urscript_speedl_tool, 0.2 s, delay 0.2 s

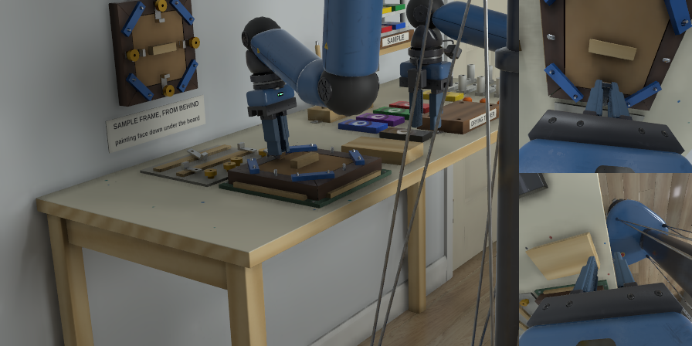R 316 415 1723, 0 100 0, 77 0 -64, 32. L 12 439 1675, 9 99 -7, -64 0 -77, 15. Base. Camera 500, -2 28 96, 100 6 0

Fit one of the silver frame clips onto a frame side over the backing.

speedl(in_tool([0.000, 0.000, 0.000, 0.00, 0.00, 0.00]), a=5) # right
rq_move(168) # right
speedl(in_tool([-0.003, -0.001, 0.019, 0.00, 0.00, 0.00]), a=5) # left
rq_move(255) # left
set_base([0.000, 0.000, 0.00])
